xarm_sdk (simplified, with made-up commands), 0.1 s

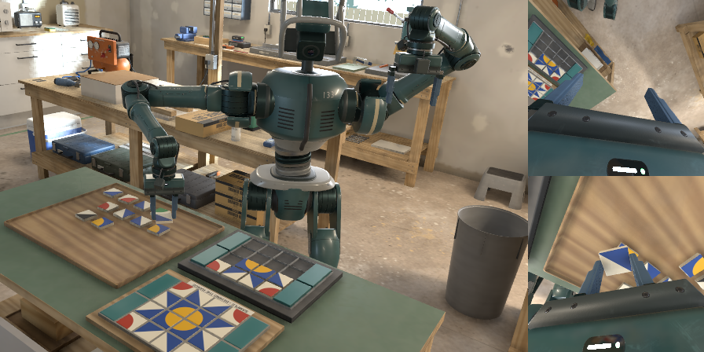R 315 -418 70, 0 -1 -100, 21 -98 1, 47. L 349 242 458, 1 0 -100, 0 100 0, 110. Base. Camera 1681 -238 750, -93 7 -37, 5 100 7
right.set_servo_cartesian([314.8, -418.2, 69.9, 179.6, 0.4, 12.2])
right.set_gripper_position(365)
left.set_servo_cartesian([349.2, 241.6, 458.0, 179.9, 0.8, -180.0])
left.set_gripper_position(850)
base.move(0.0, 0.0, 0.0)

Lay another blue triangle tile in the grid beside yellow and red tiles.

right.set_servo_cartesian([357.9, -363.4, 69.9, 180.0, 0.0, 23.2])
right.set_gripper_position(328)
left.set_servo_cartesian([349.3, 241.5, 457.8, 179.9, 0.8, -180.0])
